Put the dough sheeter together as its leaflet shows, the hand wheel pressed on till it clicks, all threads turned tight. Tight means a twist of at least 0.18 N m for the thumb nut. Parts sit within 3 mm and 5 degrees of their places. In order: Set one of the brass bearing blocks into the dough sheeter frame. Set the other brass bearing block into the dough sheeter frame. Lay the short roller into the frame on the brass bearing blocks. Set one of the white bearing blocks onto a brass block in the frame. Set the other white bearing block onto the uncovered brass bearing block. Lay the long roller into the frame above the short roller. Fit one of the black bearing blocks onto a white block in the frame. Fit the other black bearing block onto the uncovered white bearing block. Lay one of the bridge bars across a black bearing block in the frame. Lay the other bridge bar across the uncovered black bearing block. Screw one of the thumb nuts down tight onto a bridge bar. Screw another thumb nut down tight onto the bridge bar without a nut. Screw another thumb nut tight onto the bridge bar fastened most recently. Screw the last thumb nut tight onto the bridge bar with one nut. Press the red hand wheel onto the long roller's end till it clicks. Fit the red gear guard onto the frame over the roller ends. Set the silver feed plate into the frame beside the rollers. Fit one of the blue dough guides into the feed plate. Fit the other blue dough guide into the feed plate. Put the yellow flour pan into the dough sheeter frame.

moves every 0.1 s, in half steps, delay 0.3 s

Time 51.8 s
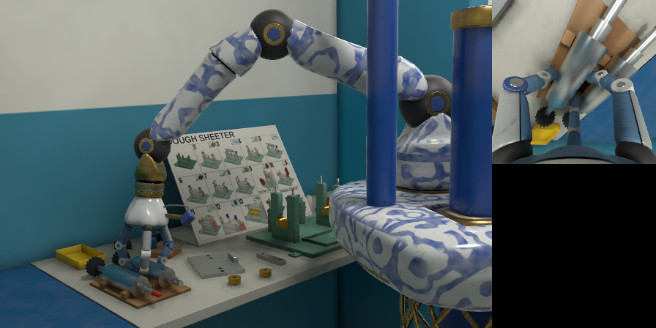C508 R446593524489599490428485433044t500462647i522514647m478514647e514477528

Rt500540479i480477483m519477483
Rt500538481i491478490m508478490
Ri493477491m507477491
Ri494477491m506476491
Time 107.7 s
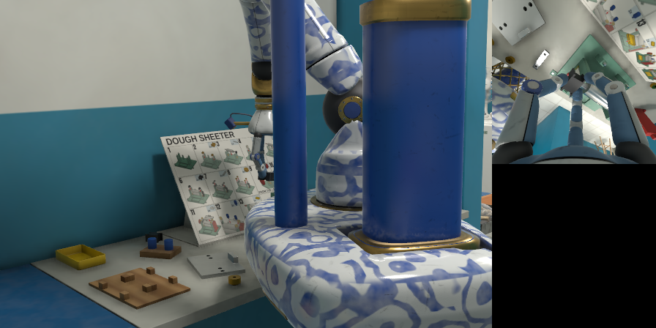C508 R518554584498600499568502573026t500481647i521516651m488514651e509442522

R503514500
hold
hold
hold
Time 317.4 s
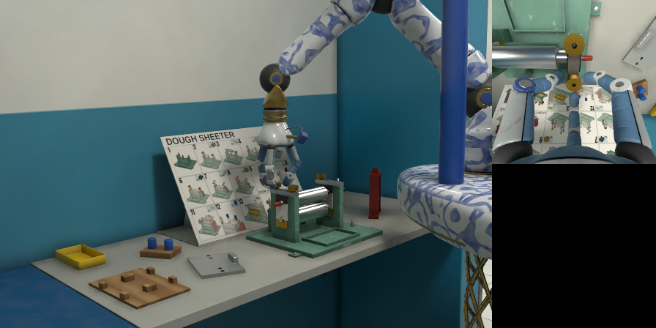C508 R518562591499600501413500450036t500474647i522513647m478513646e584451593

R501498499501386499500
R501500499500386500500
R500500500500386500500
R503500500501386499500
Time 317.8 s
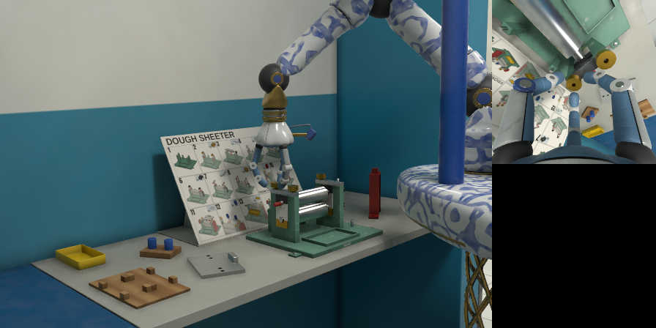C508 R518561591500600501467501405036t500474647i522513647m478513646e584453600

R501500499501384499500
R503500500501384499500e503514528
R501500501500386500500
R503500500500386500500
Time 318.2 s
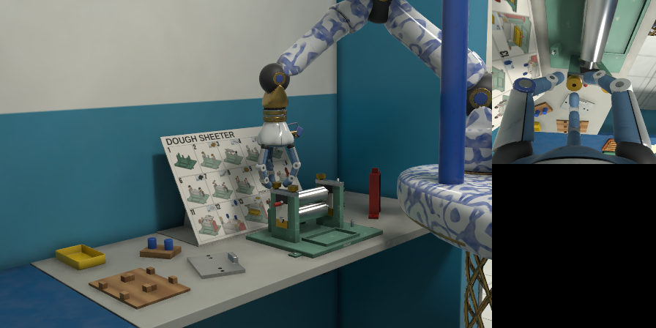C508 R518561591500600501547501412036t500474647i522513647m478513646e585456607

R503500500500394500500
R500500500500432500500
R500500500500472500500
hold
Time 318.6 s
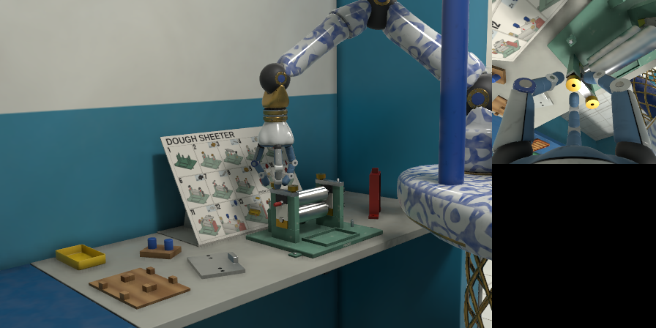C508 R518562591499600501597501474036t500474647i522513647m478513646e585459614

hold
hold
hold
hold
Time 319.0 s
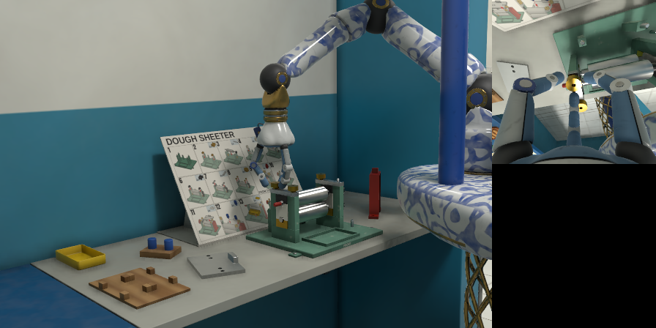C508 R518562591499600501600501495036t500474647i522513647m478513646e585460615

R500500500
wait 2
R500500500500502500500t500505500i496498500m503498500
R500500500500504500500
R500500500500506500500t500505500i496498500m503498500
R500500500500514500500t500505500i496497500m503498500
R500500500500550500500m503498500
R500498500500588500500t500501500m503498500
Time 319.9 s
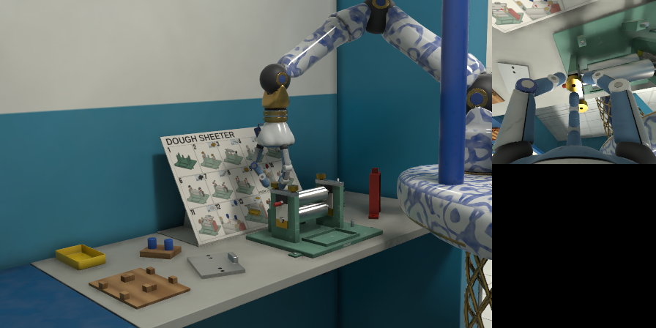C508 R518562591500600501600501493029t500478647i519511647m480512646e585460615

R500498500500608500500t500504498i495498497m504498498
R500500500499614501500t500511495i486493493m511493494
R499500499499616501500t500516492i479490488m517490490
R499498499499616501500t500516492m517489490
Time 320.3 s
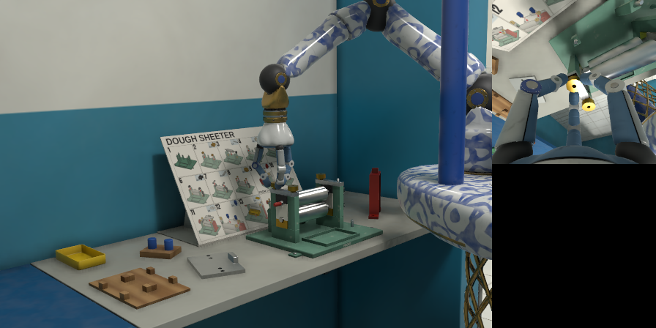C508 R518562591500600501582501443023t500481647i517509647m483510646e585458610

R499498499500614500500i480489488
R500498500500614500500
R499498501499614501500m515489490
R499498501499614501500i480490489m514489491
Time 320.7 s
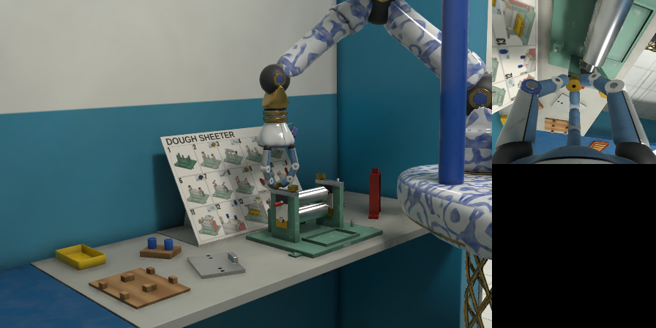C508 R518562591499600501524501403019t500483646i516509646m486510645e584454603

R499498501499614501500
R499498501499614501500
R499498501499616501500
R500498503499616501500
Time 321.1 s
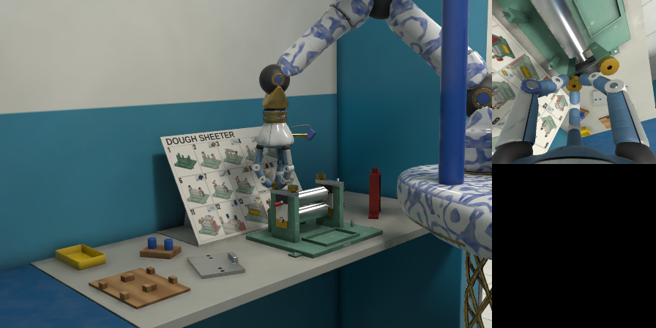C508 R518562591500600501446501416019t500483646i516508646m486510645e584452596

R500498503500614500500
R500498503500614500500t500514493i482490489m513489492
R500498503499616501500
R501498501499616501500
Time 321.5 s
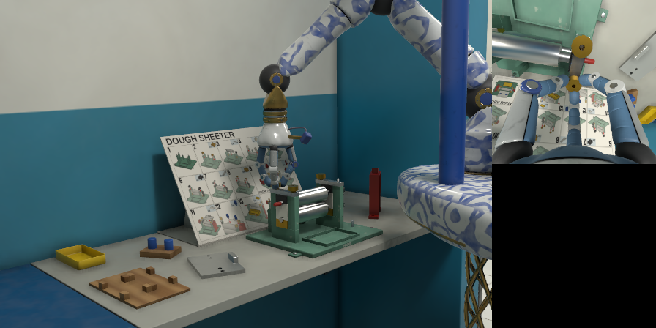C508 R518562591499600501402500483019t500482646i515509646m486509645e583451590

R503498503499614501500
R503498503500614500500e497498460
R503498503500616500500
R501498501500614500500
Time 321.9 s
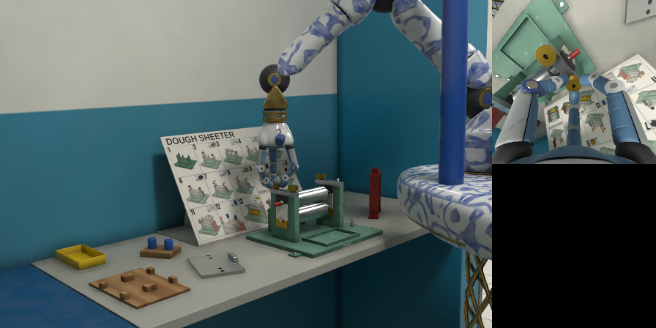C508 R518562591500600500427499568019t500482646i515508646m485509645e583450584

R503498500499614501500
R503498500501614501500
R503500500500614500500
R503500500500616500500
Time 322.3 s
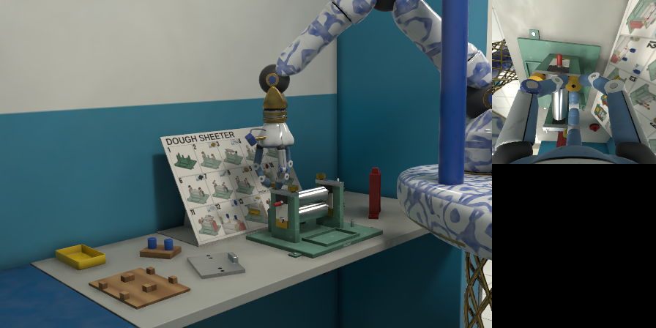C508 R518562591500600500490500600019t500482646i515508646m485509645e582451577

R503498500499616501500
R501498499500614500500
R501498499500614500500
R501498499500606500500t500516492
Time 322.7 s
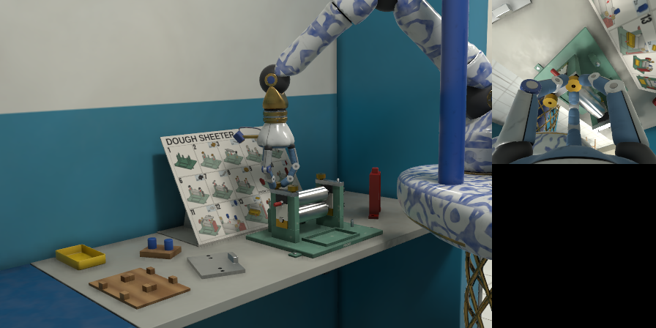C508 R518562591500600500574500567019t500482646i515508646m485509645e581452570

R501500499501570501500
hold
R501498499500504500500t500513494i485492492m511491494
Rt500512495i487493493m509492495
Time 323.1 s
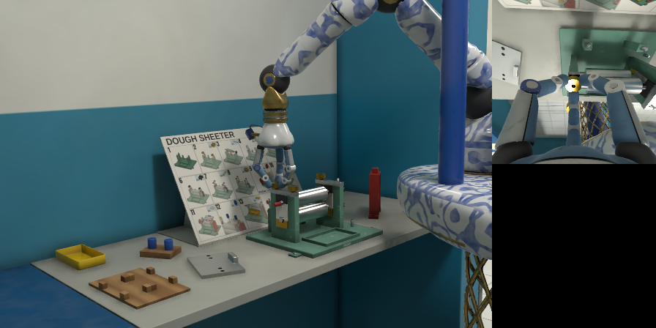C508 R518562591500600501600500507019t500482646i515508646m485509645e580453564

Rt500509496i489494495m508494496
R500498500500498500500t500503499i496498499m503498499
R500500500500488500500t500500499i500500499m500501500
R501500501500450500500t500499500i501500500m499500500
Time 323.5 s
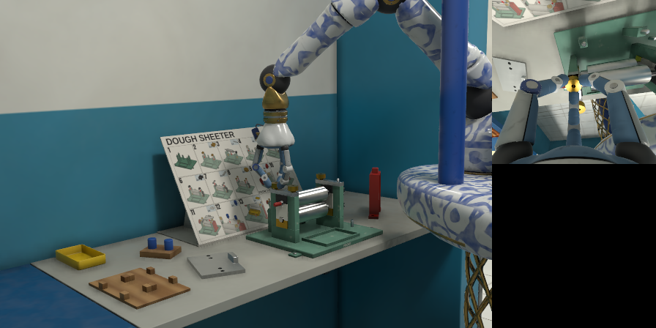C508 R518562591500600501600500502019t500482646i515509646m485509645e580453564

R503500500501410499500t500498499i501500499m499501499
R501498501501390499500t500498500i502500500m498501500
R500498500500384500500t500497500i503501500m497502500
R500498500500384500500t500498500m498501500
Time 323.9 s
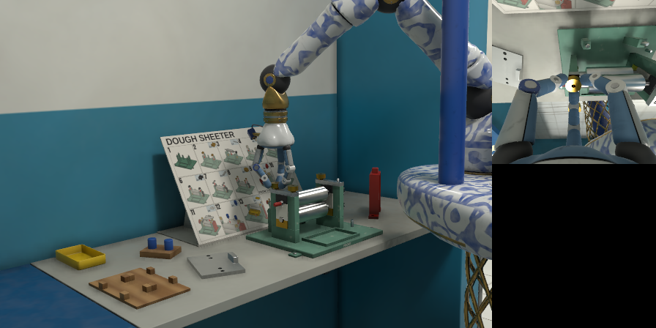C508 R518562591500600501590500544024t500479646i517510646m483509645e581452567

R500500503501386499500t500498500i503502500m498501500
R500500503501384499500t500498500m498501501
R499500501500384500500m498501501
R500498500500386500500i501501500m498501501
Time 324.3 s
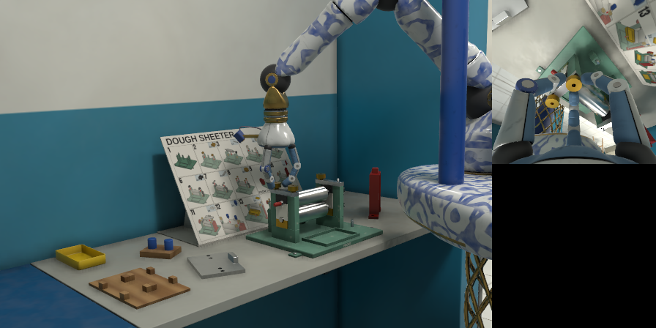C508 R518562591500600501528499596030t500476646i520511646m481511645e582451574

R500498500501386499500e503498525
R499500501501384499500
R499500501501386499500
R499500501501386499500m499501500
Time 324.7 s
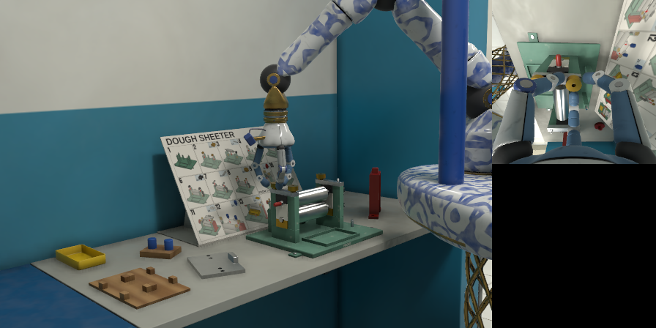C508 R518562591500600501448499586033t500475646i521512646m479512646e583450580

R500498500501384499500
R499500499500384497500
R499500499499386499500
R499500499500386500500
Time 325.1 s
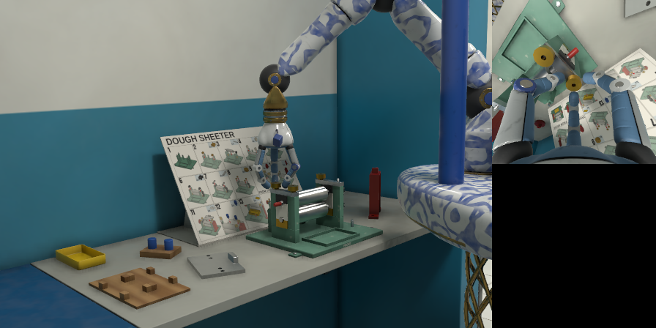C508 R518562591499600502405499530033t500475646i521512646m478512646e583450587

R501500499501386499500
R501500499501386499500
R500500500501384499500
R500498500500384500500
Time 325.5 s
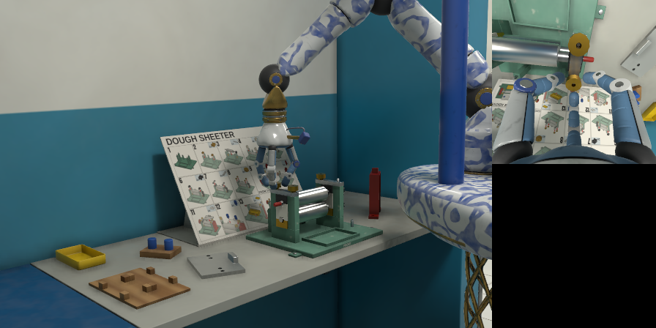C508 R518562591500600501413500451034t500475646i521512646m478513646e584452594

R501500499500386500500e503508525
R501500499501386499500
R501500499501386499500
R501498499501384499500
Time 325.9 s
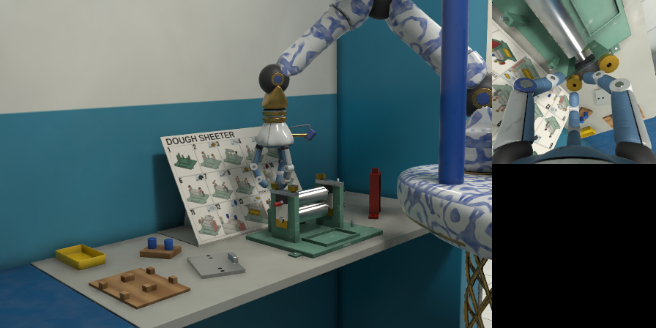C508 R518562591499600501487501401034t500475646i521512646m478513646e584453600

R503500500500384500500
R503500500500384500500
R501500501501386499500
R500500500501386499500
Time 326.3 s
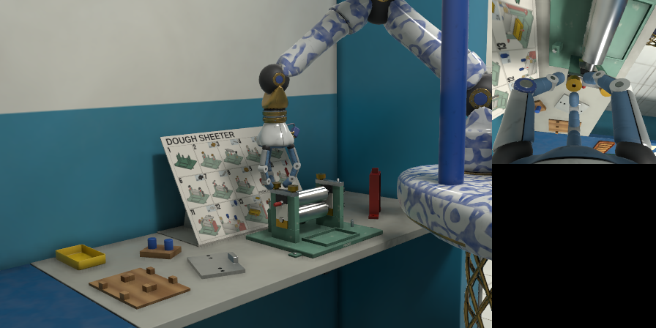C508 R518562591500600501557501418034t500475646i521512646m478513646e585456607

R503500500500392500500
R501500501500430500500
hold
hold
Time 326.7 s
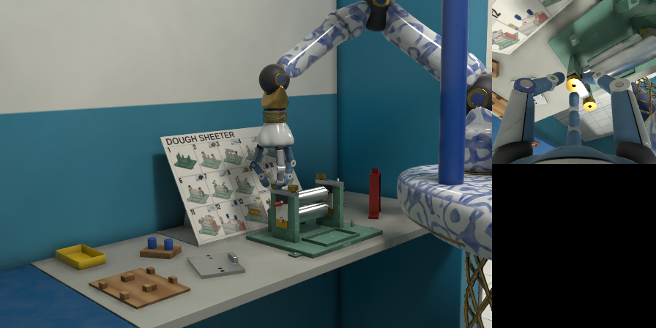C508 R518562591500600501599500484034t500475646i521512646m478513646e585460614

hold
R501500499500502500500t500502500i499499500m502499500
R501500499500504500500t500504500i497498500m507496500
R500500500500506500500t500504500m504498500
R500500500500512500500t500504500i497498500m504498500
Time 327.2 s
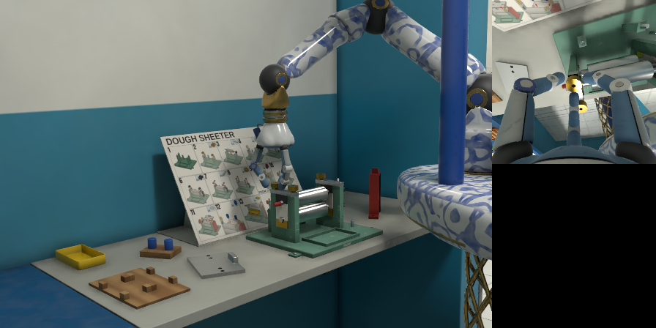C508 R518562591500600501600500496034t500475646i521512646m478513646e585461615

R500500500499536501500t500504500i496498500m504498500
R500500500499564501500t500504500
R500500500500580500500t500499500i496498500
R500500500500584500500t500506497i493496497m507495496
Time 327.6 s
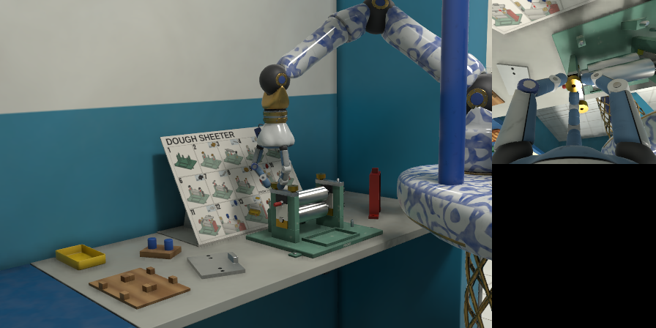C508 R518562591500600501599500488025t500480646i518510646m483510646e585460614

R500500500500582500500t500518491i479489487m520487486
R500500500499580501500t500528484i469483476m531481475
R500498500499572501500t500529482i467482474m532481473
R500498500500566500500i467482473m532481473
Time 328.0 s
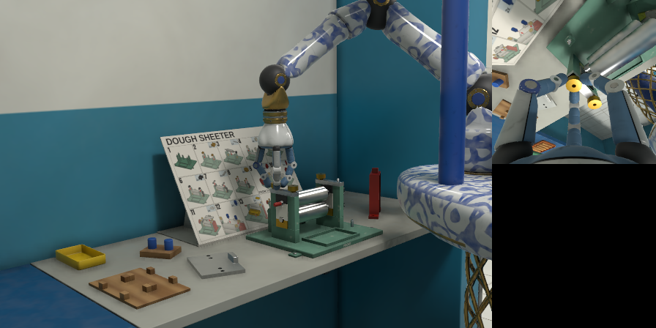C508 R518562591500600501573501432020t500481646i516508646m486509646e585457609

R500498500500560500500m533482473
R500496500500558500500t500525485i470482476m531484476
R500496500500558500500t500519489i476485483m525487483
R500496500500558500500
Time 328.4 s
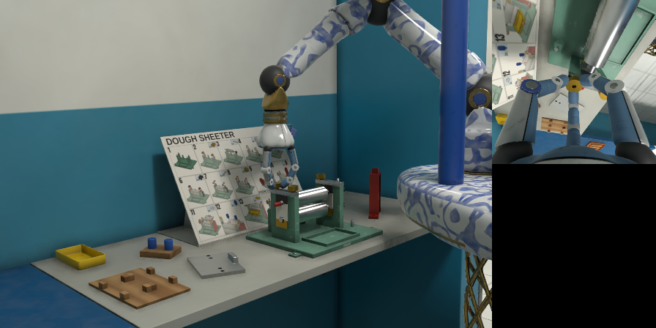C508 R518563591500600501537501407017t500483645i515509645m486507645e584455605

R500496500499558501500
R500498500499558501500t500520489m525487483
R500498500500558500500
R500496500500560500500
